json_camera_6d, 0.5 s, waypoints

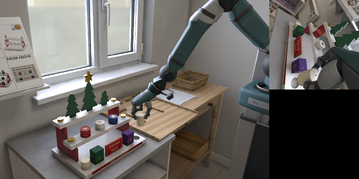R 27 124 1067, -2 87 49, -99 4 -12, 18, tips 15 24 124, 15 69 125, 7 45 63. Base. Camera 1439, 3 -94 -35
{"arm": {"position": [0.027, 0.124, 1.067], "rotation": [0.126, 0.494, -0.861, -0.992, 0.043, -0.120], "gripper": 0.018, "thumb": [0.015, 0.024, 0.124], "index": [0.015, 0.069, 0.125], "middle": [0.007, 0.045, 0.063]}, "base": [0.000, 0.000, 0.000]}

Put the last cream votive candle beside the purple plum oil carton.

{"arm": {"position": [0.021, 0.177, 1.098], "rotation": [0.111, 0.511, -0.852, -0.992, 0.007, -0.125], "gripper": 0.003, "thumb": [0.016, 0.037, 0.121], "index": [0.017, 0.056, 0.122], "middle": [0.007, 0.045, 0.063]}, "base": [0.000, 0.000, 0.000]}
